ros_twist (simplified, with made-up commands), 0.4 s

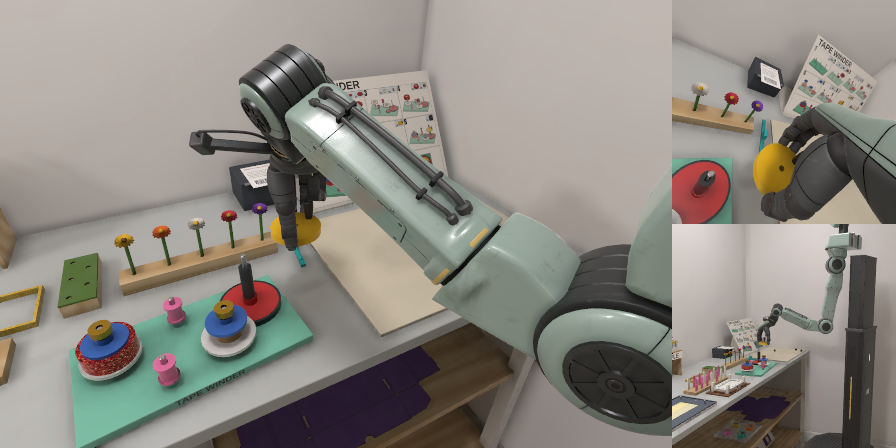R 503 226 156, 0 0 -100, 97 -25 0, 71, tips 20 12 149, 31 103 150, 8 103 150, -13 51 67. Base. Camera -12 271 483, 82 -18 -54, -21 -98 0

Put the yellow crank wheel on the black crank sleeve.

twist: {linear: {x: -0.046, y: 0.177, z: 0.001}, angular: {x: 0.00, y: -0.01, z: -0.64}}
gripper: {position: 0.057}
thumb: {thumb_x: 0.000, thumb_y: 0.000, thumb_z: 0.000}
index: {index_x: 0.000, index_y: 0.000, index_z: 0.000}
middle: {middle_x: 0.000, middle_y: 0.000, middle_z: 0.000}
ring: {ring_x: 0.000, ring_y: 0.000, ring_z: 0.000}
cmd_vel: {linear: {x: 0.000, y: 0.000}, angular: {z: 0.000}}
